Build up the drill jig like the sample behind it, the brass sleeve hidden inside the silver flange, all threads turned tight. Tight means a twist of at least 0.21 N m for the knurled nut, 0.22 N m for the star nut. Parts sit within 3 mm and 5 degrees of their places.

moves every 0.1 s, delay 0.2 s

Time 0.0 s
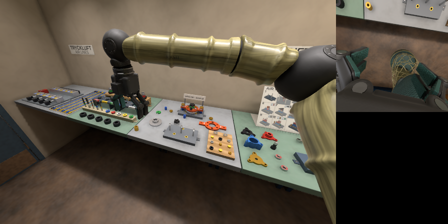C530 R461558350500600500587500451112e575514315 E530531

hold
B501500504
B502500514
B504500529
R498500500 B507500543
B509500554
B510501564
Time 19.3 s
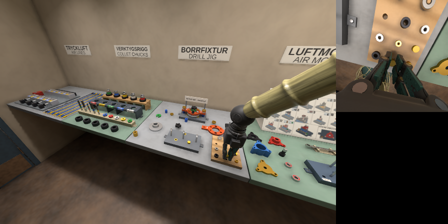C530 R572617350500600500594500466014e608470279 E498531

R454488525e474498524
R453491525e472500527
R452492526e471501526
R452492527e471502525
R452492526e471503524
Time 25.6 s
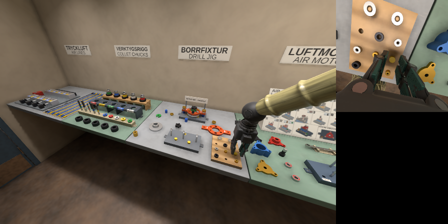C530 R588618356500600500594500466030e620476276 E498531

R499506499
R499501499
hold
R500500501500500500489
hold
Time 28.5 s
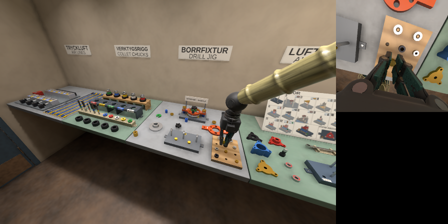C530 R571610367501600500594499466014e609473286 E498531

R453489530e470502527
R453490530e470504526
R453490530e470505526
R453493531e468506526
R456498529e468508527
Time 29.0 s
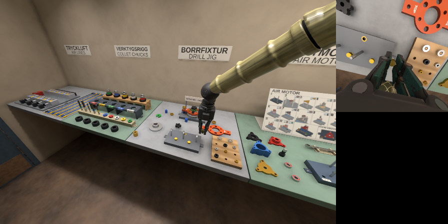C530 R546604383500600500594500466014e593474301 E498531

R466518522e473513529
R479536513e480517529
R492538506e488516523
R499529501e494511515
R501515499e498505507
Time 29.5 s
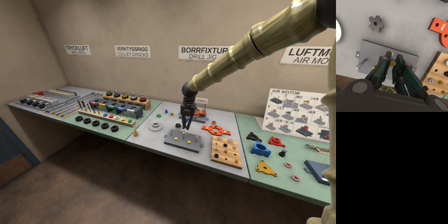C530 R526610396500600500594500466014e577480316 E498531

Re499502502
hold
hold
hold
hold
R500503499
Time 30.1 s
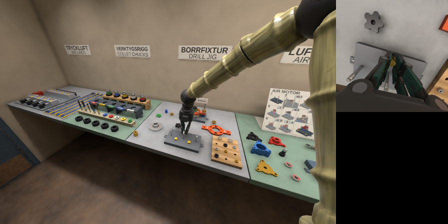C530 R525618396500600500594500466014e575482319 E498531

R500507499
R500510499
R499510500
R499507500
hold
hold
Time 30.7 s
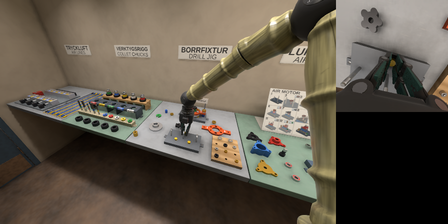C530 R525621396500600500594500466014e574484321 E498531

R500501500500500500510
R500501500500500500506
hold
hold
R500494500
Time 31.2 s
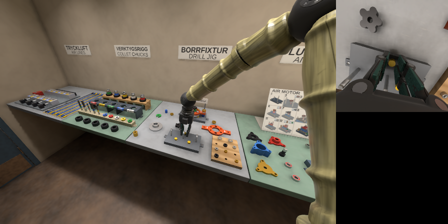C530 R525622396500600500594500466023e574484321 E498531

R500483500
R498469499e507489486
R496456500e508486481
R486458500e499487484
R468471500e483492494
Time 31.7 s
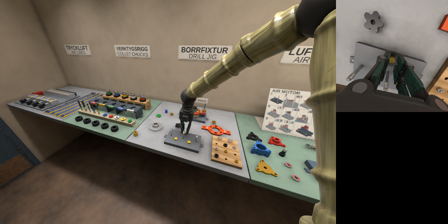C530 R525615396500600500594500466020e575481318 E498531

R452488501e469498505
R446500502e462503511
R445506501500500500520e461506513
R446507500500500500500e461507513
R446507501e461508512
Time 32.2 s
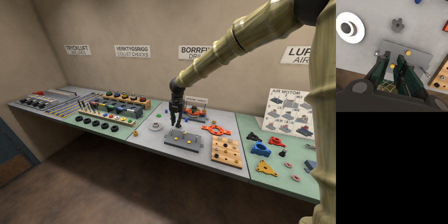C530 R504603396500600500594500466020e561478317 E498531

R445507501e462510511
R445507501
R446507501
R446507501
R446507501e463515508
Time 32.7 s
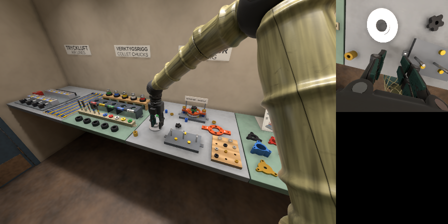C530 R478606397501600500594499466040e544483322 E498531

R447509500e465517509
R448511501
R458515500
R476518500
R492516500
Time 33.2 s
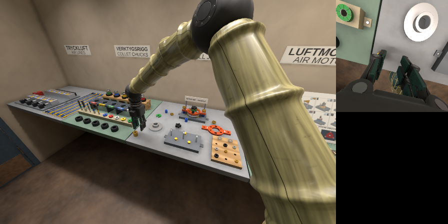C530 R449611397501600500594499466040e522491326 E498531

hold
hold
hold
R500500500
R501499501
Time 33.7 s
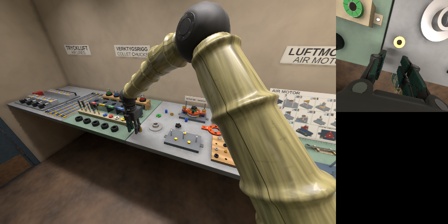C530 R442617397500600500594500466040e516495328 E498531

R502495504
R504491510
R509493521
R513498529e510513515
R511506524
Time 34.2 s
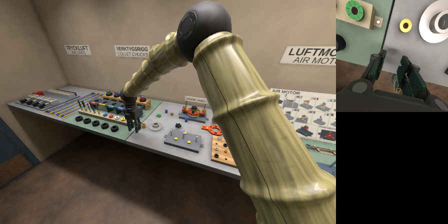C530 R443615399500600500594500466040e517495328 E498531

R506509514
R502506505
R500502501
hold
hold
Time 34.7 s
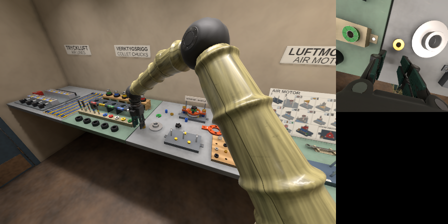C530 R448617409500600500594500466040e520501334 E498531

R501494503
R504490508
R509492518
R512499525
R509506521
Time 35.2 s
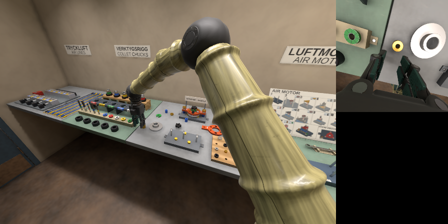C530 R449614411500600500594500466040e521501335 E498531

R505509512
R502506504
hold
R500500500
hold
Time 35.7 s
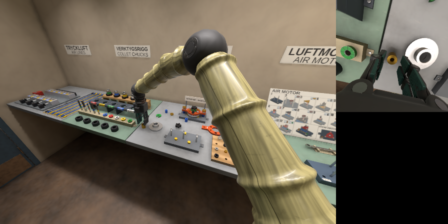C530 R452617419500600500594500466040e522505338 E498531

hold
R500505500
R500511500
R500514500
R500512500500500500493
R500509500
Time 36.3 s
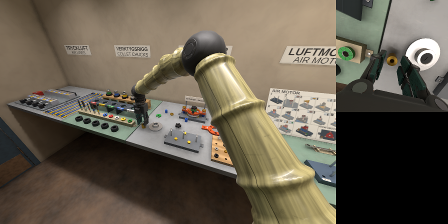C530 R452619419500600500594500466040e521506338 E498531

R500507500
hold
hold
R500499499500500500489
hold
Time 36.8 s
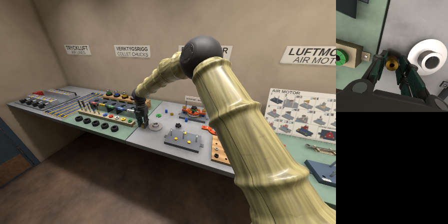C530 R452624419500600500594500466033e521508340 E498531

hold
hold
R500500500500500500495
hold
hold
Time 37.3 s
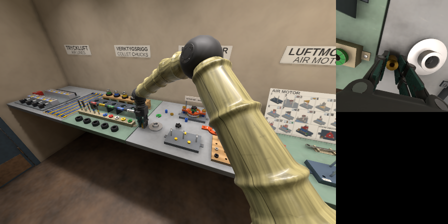C530 R452624419500600500594500466025e521508339 E498531

hold
R501490500e505496499
R504479498e509489495
R517472491e519477489
R532473483
R542477479
R546482478
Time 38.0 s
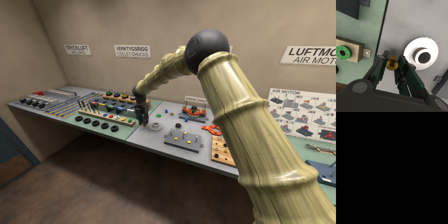C530 R455617417500600500594500466025e525503337 E498531

R546485477
R546485476e538475480
R546485476e539477480
R547485477e538479478
R546485477e536480477
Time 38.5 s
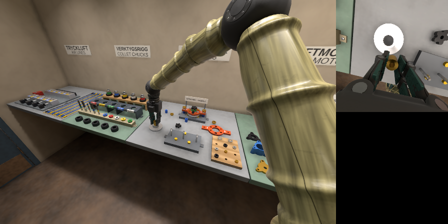C530 R479608406500600501594500466025e544487326 E498531

R546485477e536481475
R546484477e536482474
R547486477e537484474
R546490477e535487475
R542497479e531491478
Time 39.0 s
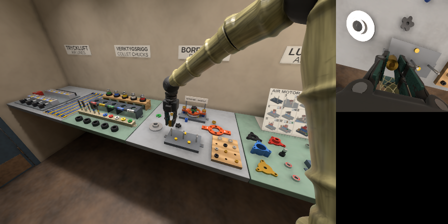C530 R504600394500600501594501466025e564476313 E498531

R528508486
R512515494
R502512499
R500504500
hold
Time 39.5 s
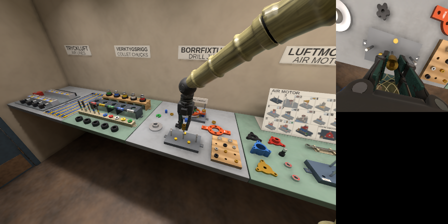C530 R521601385500600500594500466025e577472306 E498531

hold
R500503500
R500507499
R500510499
R500512500
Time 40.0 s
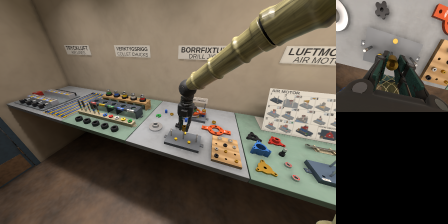C530 R521603385500600500594500466025e576473306 E498531

R500518499
R500522499
R500523499e496508513
R500521499
R500519499
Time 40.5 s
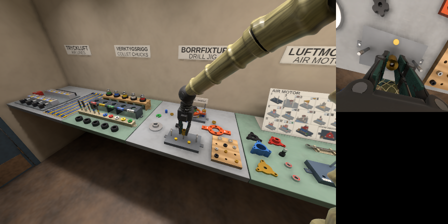C530 R521611385500600500594500466025e574475310 E498531

R500515499
R500508499
hold
hold
R500501499500500500510
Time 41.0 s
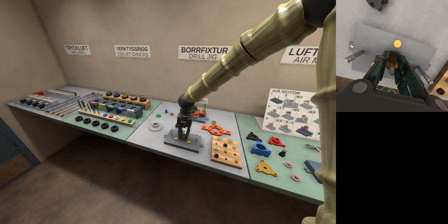C530 R521619385500600500594500466025e572478315 E498531

R500501499500500500506
hold
hold
R500494500
R500484500
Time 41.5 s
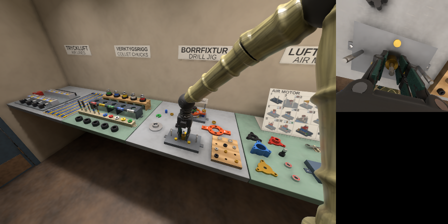C530 R521620385500600500594500466031e572478315 E498531

R497471502
R492460506e507491485
R481464514
R468479523
R459495530499500500529
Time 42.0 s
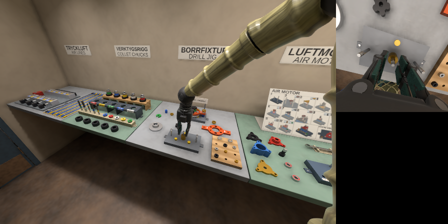C530 R520608386500600500594500466031e574475310 E498531

R455503532
R456505532e467519528
R456505532501500500500e468521527
R456506532
R456507532
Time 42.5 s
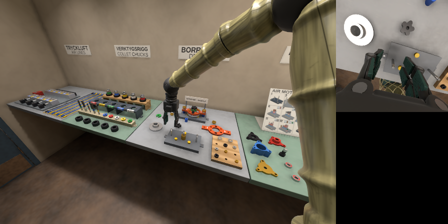C530 R500604401500600499594500466061e559481320 E498531

R458511530
R463520527
R474526520
R487527510
R497519502e498510508
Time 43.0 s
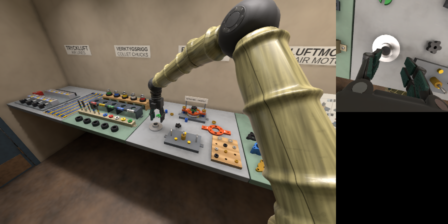C530 R477609417501600499594499466060e541494333 E498531

R501508499
hold
hold
hold
R500505502
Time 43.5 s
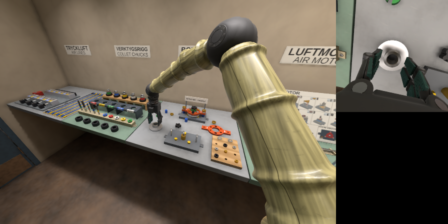C530 R474617419500600500594500466060e538500337 E498531

R501511503
R501513502
R500511500500500500493
R500508499
R500506499
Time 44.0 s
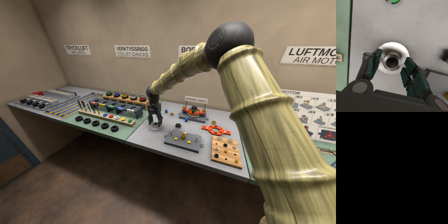C530 R475621420500600500594500466060e537502339 E498531

R500504500
hold
hold
R499499500500500500487
hold
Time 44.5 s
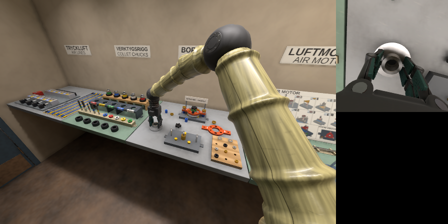C530 R475624420500600500594500466053e537503339 E498531

hold
hold
hold
R500500500500500500492
hold
hold
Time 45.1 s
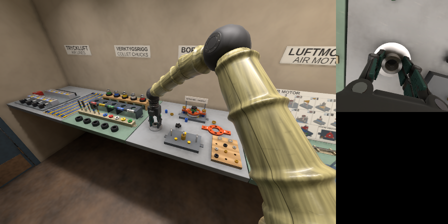C530 R474624420500600500594500466046e537503339 E498531

R500489500
R501475499
R505460496e512481486
R511452491e518475482
R524460482
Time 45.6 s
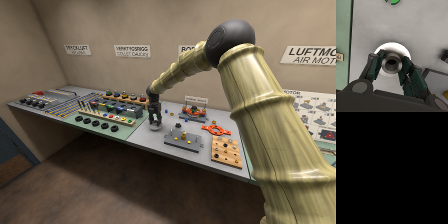C530 R475617420500600500594500466046e537500338 E498531

R536474473
R543485468
R545489466
R545491466e539478473
R545491466
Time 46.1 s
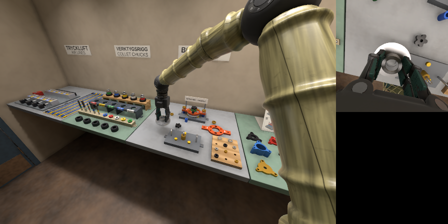C530 R491602408500600501594500466046e551485325 E498531

R545491466
R544494466
R539508470e529491480
R532522476e521498492
R519529487e509504503
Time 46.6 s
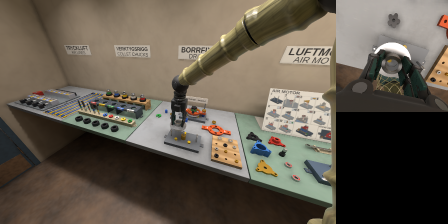C530 R515599390500600501594501466046e571474310 E498531

R506524495
R499513499
hold
hold
R500499499
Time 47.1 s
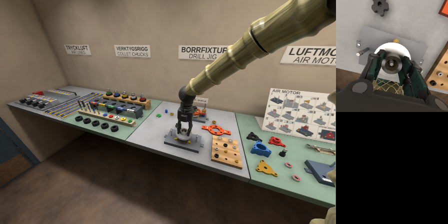C530 R522610385500600500594500466046e575475310 E498531

hold
R500502500
R500505501
R500509501
R499510500
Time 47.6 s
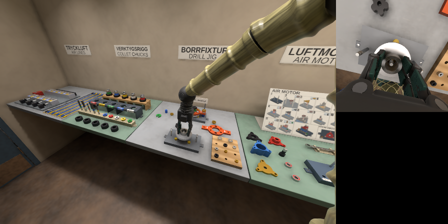C530 R522611385500600500594500466046e575475311 E498531

R500511499
R500510499
R500506500
hold
R500501500
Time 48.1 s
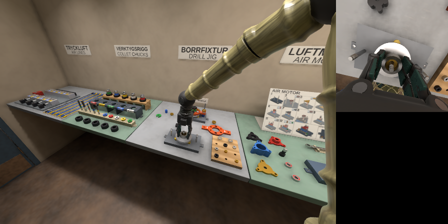C530 R521616385500600500594500466046e573477313 E498531

hold
R500502500500500500510
R500502500500500500506
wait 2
R500498500
R500489500
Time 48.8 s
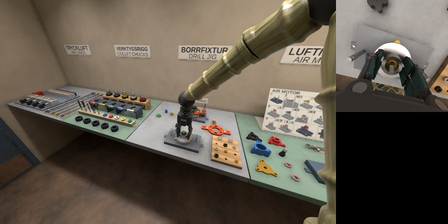C530 R521617385500600500594500466052e573477314 E498531

R500478502
R502469510e511495491
R504468522
R508483537
R509501547500500500482
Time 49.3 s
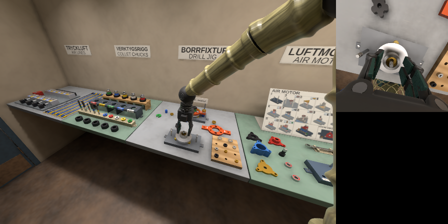C530 R522609387500600500594500466052e575476311 E498531

R510512552e501527533
R511514553e501530534
R512514552e499530533
R510514551e497531531
R509515550
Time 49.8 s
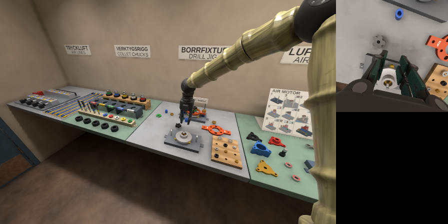C530 R528608414500600499594500466034e577489326 E498531

R510516548
R508516535
R504515520
R501509509
hold
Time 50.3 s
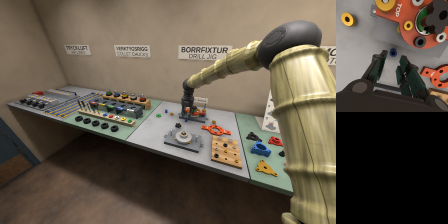C530 R532615435500600499594500466034e574502338 E498531

hold
hold
R501508500
R502515501500500500492
R501513501
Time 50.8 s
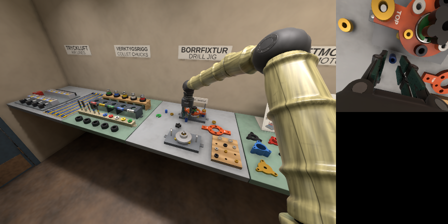C530 R533617438500600500594500466034e574504340 E498531

R500506501
hold
hold
R500501499500500500488
hold
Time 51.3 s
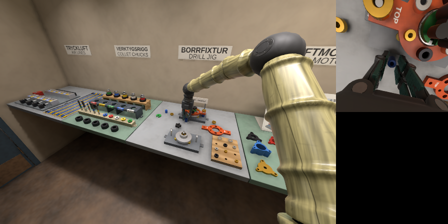C530 R533622439500600500594500466026e574507342 E498531

hold
hold
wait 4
R497493496
R493485490e502489492
R485478479
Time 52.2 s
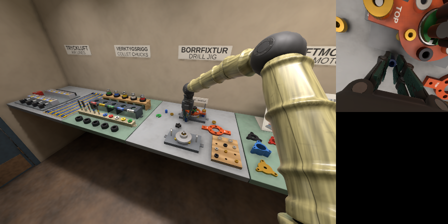C530 R533622439500600501594500466018e574506341 E498531

R479478468
R475479462
R473480460
R473480460e494474477
R474480460
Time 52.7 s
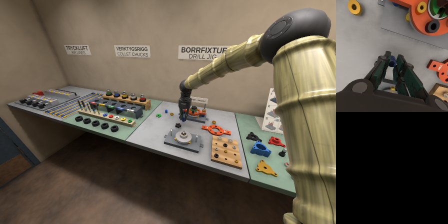C530 R523612424500600501594500466018e571492330 E498531

R474480460
R473481460
R473482461
R475486463e493483480
R482496473
